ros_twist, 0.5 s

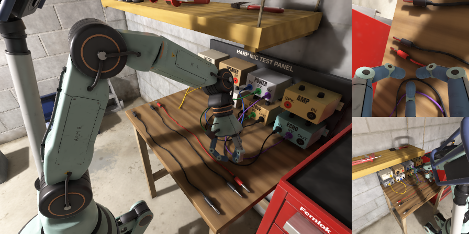R 445 -163 46, -11 -50 -86, 18 84 -51, 22, tips 0 -19 132, 16 10 133, -16 10 132. Base. Camera 96 -428 535, 40 70 -60, 84 -53 -6

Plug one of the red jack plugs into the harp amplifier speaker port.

twist: {linear: {x: -0.033, y: -0.069, z: -0.062}, angular: {x: -0.02, y: 0.01, z: -0.45}}
gripper: {position: 0.022}
thumb: {thumb_x: 0.000, thumb_y: 0.000, thumb_z: 0.000}
index: {index_x: 0.000, index_y: 0.000, index_z: 0.000}
middle: {middle_x: 0.000, middle_y: 0.000, middle_z: 0.000}
cmd_vel: {linear: {x: 0.000, y: 0.000}, angular: {z: 0.000}}
